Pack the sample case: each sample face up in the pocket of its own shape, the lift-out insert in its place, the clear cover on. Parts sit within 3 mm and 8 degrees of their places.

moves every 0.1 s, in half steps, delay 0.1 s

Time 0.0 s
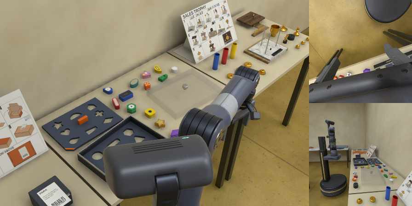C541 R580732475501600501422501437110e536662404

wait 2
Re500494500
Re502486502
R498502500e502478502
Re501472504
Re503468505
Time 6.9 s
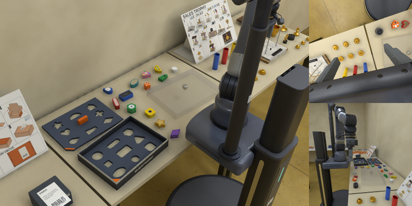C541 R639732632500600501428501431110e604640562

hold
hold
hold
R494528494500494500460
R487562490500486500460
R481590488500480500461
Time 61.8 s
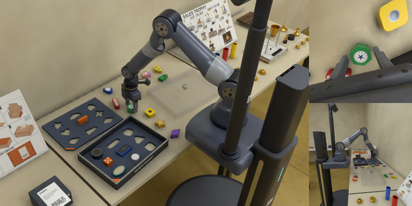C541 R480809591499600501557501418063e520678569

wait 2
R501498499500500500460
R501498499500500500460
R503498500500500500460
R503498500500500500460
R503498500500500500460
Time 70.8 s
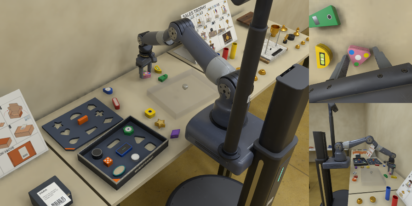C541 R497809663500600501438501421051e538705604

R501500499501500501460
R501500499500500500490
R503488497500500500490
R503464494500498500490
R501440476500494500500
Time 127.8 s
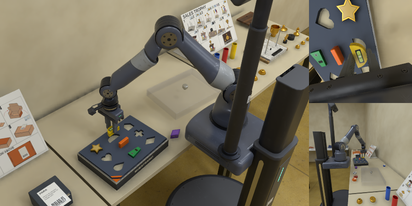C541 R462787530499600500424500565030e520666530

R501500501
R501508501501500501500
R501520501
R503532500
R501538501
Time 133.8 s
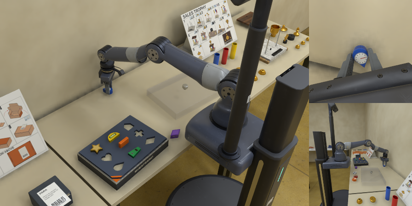C541 R449809626499600501483501402035e514717582

hold
R503494500
R501472499500506500500
R503444494499516501500
R507414476499526501500
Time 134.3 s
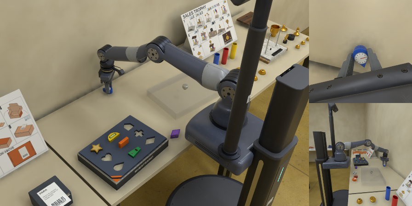C541 R449806626499600501479501402035e514712582

R512398453500536500500
R516406423501542499500
R519426399499546499500
R522452382499548499500
R523472375499550499500
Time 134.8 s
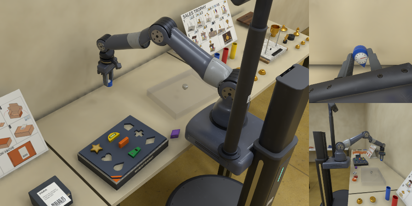C541 R452784607498600501445500416035e518682569

R524488371500552500500
R524496371500554500500
R526498369500556500500
R526498369497556500500
R524496371497556500500
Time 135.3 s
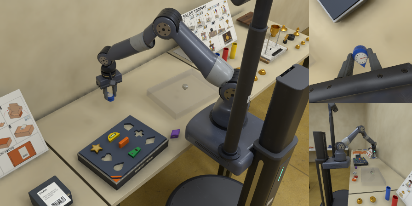C541 R458782572499600502412500453035e521668550

R525498374500554500500
R524498374500554500500
R524498374499554501500
R524498371497556500500
R524498371499554499500
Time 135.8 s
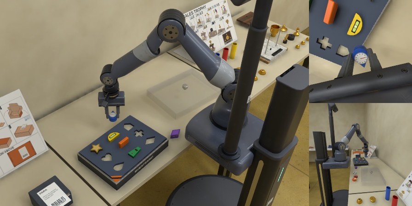C541 R464782537499600501400499502035e524662532

R523498372500552500500
R522500374499550501500
R522508377499546501500
R522516382497544500500
R518526401497536500500
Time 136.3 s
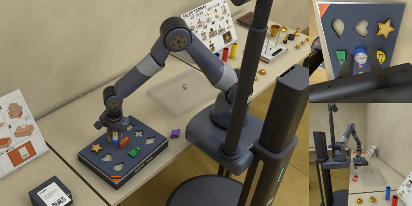C541 R469783502499600501412499547035e525662514

R514532425500528500500
R509536456500520500500
R504532479499514501500
R501518493
R503506500
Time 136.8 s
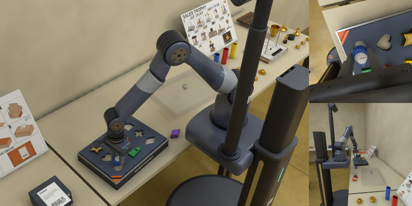C541 R472792487499600500423499564035e523668506

hold
R501498501
hold
R500504500
R500512500
R500512500
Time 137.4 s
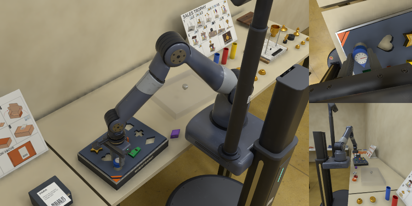C541 R472793487499600500423499564035e522669506

R501510501
R501514501
R501520501
R501518501
R501512501
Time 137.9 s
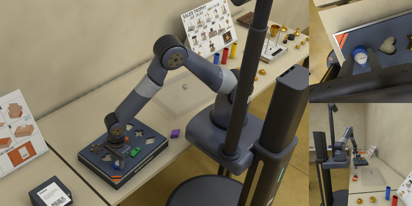C541 R471797487499600500423499564035e520671505

R501506501
hold
hold
R503500500500500500527
hold
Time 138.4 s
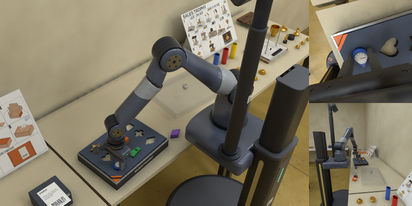C541 R471799487499600500423499564036e520672505

R501498501
hold
hold
hold
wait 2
R501486501
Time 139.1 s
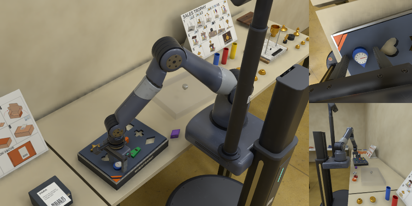C541 R472799487499600500423499564062e520672505

R503464503
R517448522500496500500
R539442552500492500500
R557450580500490500500
R567468595500488500500
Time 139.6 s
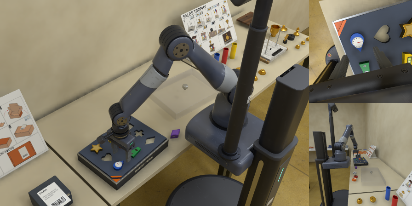C541 R479787497499600500420499560062e528660512

R573484600499488499500
R575492603501488499500
R574496602501486499500
R573498600501486499500
R574498602500486500500
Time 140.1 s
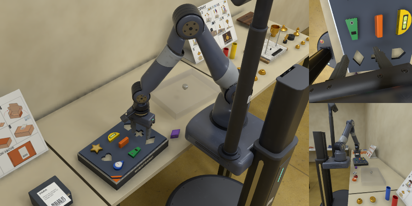C541 R498784525499600500414500550062e537650528

R574498602500484500500
R575500603501484499500
R574500602501484499500
R573500603501484499500
R574500605503486500500
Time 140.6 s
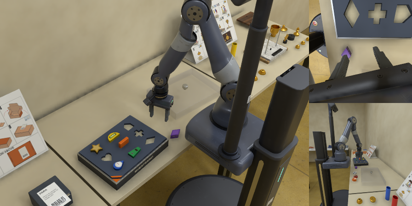C541 R518784553500600499407500537062e546646545

R573500603503486500500
R571498602500484500500
R571498602501484499500
R573500603501486499500
R571502605501486499500
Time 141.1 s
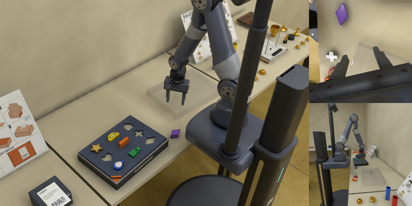C541 R538784580499600500403499524062e557645562

R571502605501486499500
R570506601503488500500
R568512599503490500500
R557518585501490499500
R538524559501492499500
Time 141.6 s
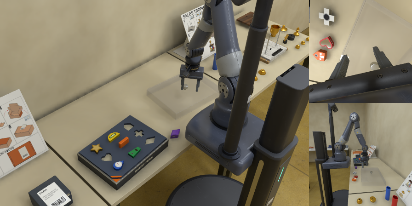C541 R556787606499600500401499513062e569649578

R522522535
R509510514
hold
hold
hold
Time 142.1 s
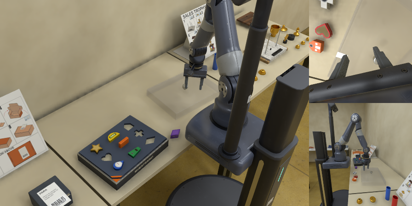C541 R559790610500600501401500512062e570652582

hold
hold
R499500499
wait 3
B496500500
B485499501
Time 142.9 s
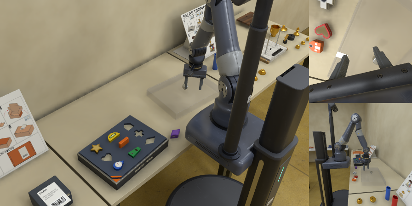C541 R559790610500600501401500512062e570652582

B469498502
B455497502
B448496502
B448496502
B454497502
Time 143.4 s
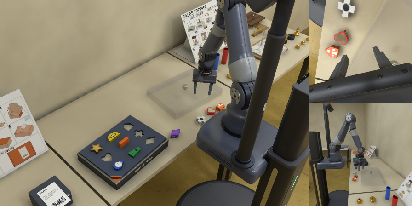C541 R574790596500600501401500511062e587652566

B465498502
B481499501
hold
hold
R499500501
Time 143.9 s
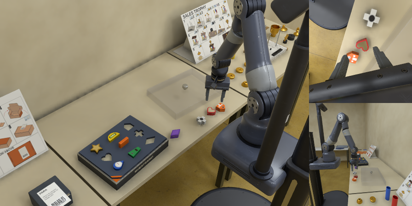C541 R582790588500600501401500511062e593652559

hold
hold
R500514500
R500532500
R501548501
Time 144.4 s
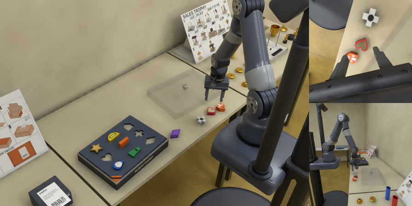C541 R582792588500600501401500511062e592654562

R501558501
R500560500
R501556499500498500500
R501542499
R500528500
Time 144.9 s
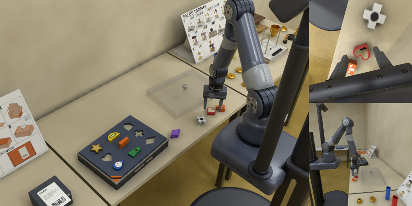C541 R582807588500600500400500510062e588666573

R500512500
hold
hold
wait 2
R501500499500500500460
R501500499500500500460
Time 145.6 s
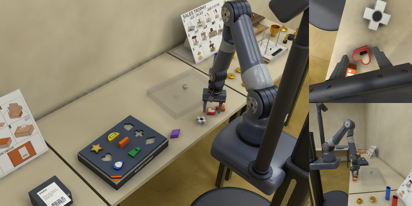C541 R582810588500600501400500510061e587668575

R501498499500500500460
R500498500500500500460
R500500500501500501490
R501500499501500501490
R501486499500500500490
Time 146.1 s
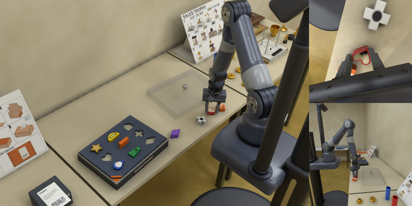C541 R582810588499600501400499510042e587668575

R500464500
R494434494500494500500
R484406487500482500500
R463400472500472500500
R436414454500468500500
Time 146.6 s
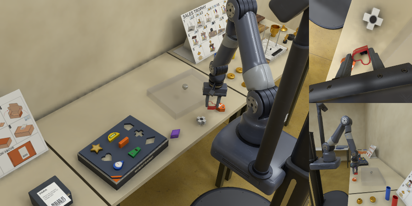C541 R580794586499600502400499501042e590653559

R416440437499464499500
R405464431500462500500
R399482429499460501500
R398494427499460501500
R396498426499458501500
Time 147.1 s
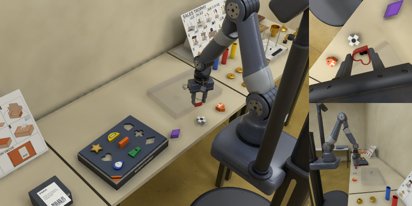C541 R555781569500600502406500467042e580647541

R398500424499458501500
R395502424499456501500
R396502426499456501500
R396502426499456501500
R395502424497456500500
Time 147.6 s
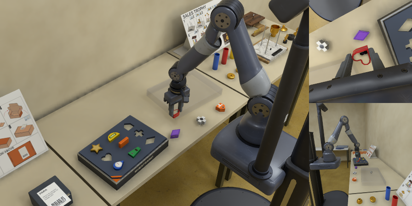C541 R527781549499600501426500433042e565650529

R396502426497456500500
R396502426499456501500
R396500426499458501500
R396500426499458501500
R396502426499458501500
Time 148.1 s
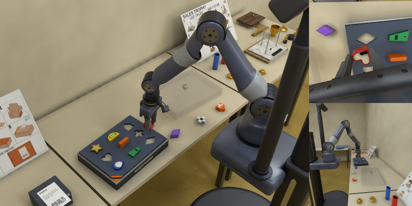C541 R499781529499600500458500409042e552659518

R396502426499460501500
R399502429500464500500
R402504432500466500500
R413510437499470501500
R426514447500474503500
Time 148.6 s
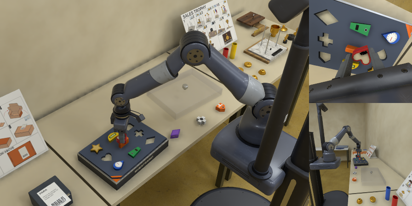C541 R471782509500600500492500400042e538675508

R447516462500482503500
R467520476499488501500
R484516487499494501500
hold
R501500499
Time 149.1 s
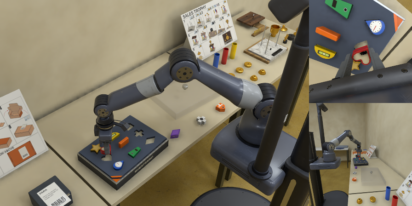C541 R460787501499600500505500400042e533683505

hold
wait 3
R504496501
hold
hold
hold
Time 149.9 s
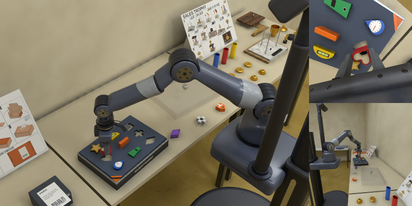C541 R460787501499600500505500400042e533683505

R503510500500498500500
R503522500500496500500
R501532501
R501536501
R503532500
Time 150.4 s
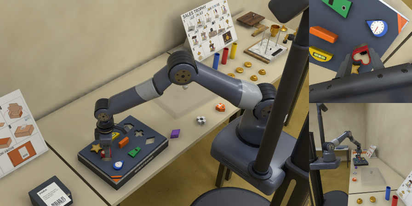C541 R460794501499600500507500400042e531687505

R503524500
R500516500
R503514500
R503506500
hold
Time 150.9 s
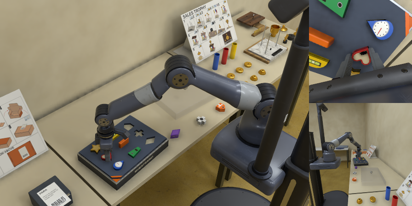C541 R460798501499600500507500400042e530690505

hold
R503500500500500500523
hold
hold
hold
hold
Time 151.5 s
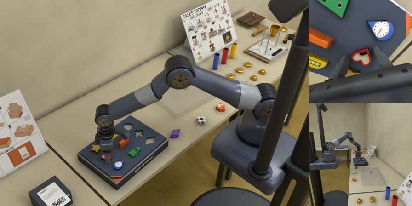C541 R461799501499600500507500400065e530690505

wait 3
R503486500
R504464501500502500500
R524446515500506500500
R557442536500510500500
R584450554500514500500
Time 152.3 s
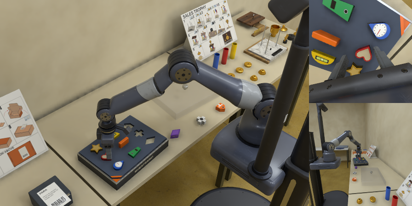C541 R466789505499600500503500400065e535680507

R598468566500516500500
R602484567500518500500
R605492567501518499500
R607496568501518499500
R607498568500520500500
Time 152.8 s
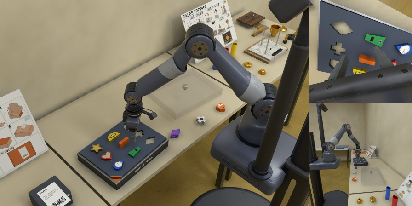C541 R493785523499600501486500401065e549662516

R605498567500520500500
R605498567500520497500
R605498567501520499500
R602498567500520500500
R607498568500520500500
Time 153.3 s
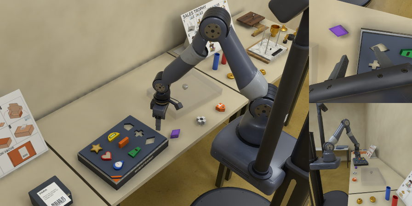C541 R521785542499600500468500405065e562652527

R604498568501520499500
R604500568501520499500
R604502568500520500500
R602508567500518500500
R602520567501518499500
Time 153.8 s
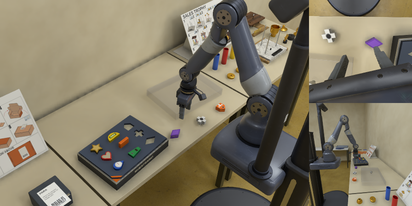C541 R550785560498600500451499413065e575648540

R592538560501516499500
R581562554501516499500
R557570539501514499500
R528564522501510499500
R511546508
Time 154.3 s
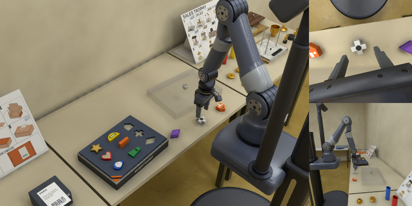C541 R568800572499600501439500421065e577659559

hold
hold
R500500500
hold
R500504500
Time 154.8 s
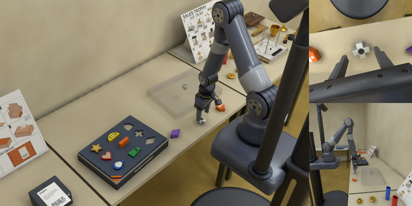C541 R568803572499600501439500421065e576661561

R497512500
R497522500
R500526500
R500524500
R500518500
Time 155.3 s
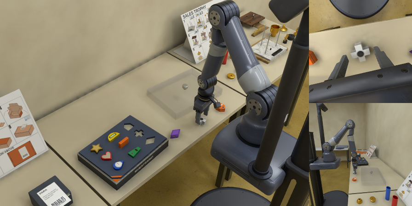C541 R567809572500600501439501421065e573666565

R501510499
hold
hold
hold
R500498500500500500460
R500498500500500500460
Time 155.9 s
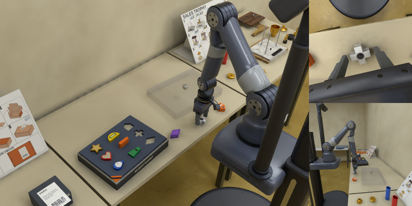C541 R567810572500600501439501421063e572667566

R500500500500500500460
R503500500500500500460
R503500500500500500460
R501500499500500500490
R500486500500500500490
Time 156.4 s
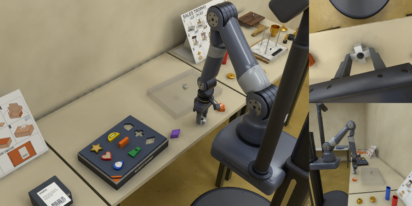C541 R567810572500600501439501421045e572667566

R499464499500502500490
R489438492
R470414485
R446412475
R422428462499502501500
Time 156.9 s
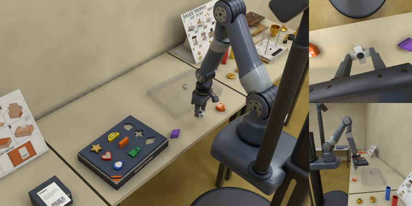C541 R561793569500600501438501421045e577653551

R402450454
R391470451
R388486449500502500500
R386496447
R388500449499502501500
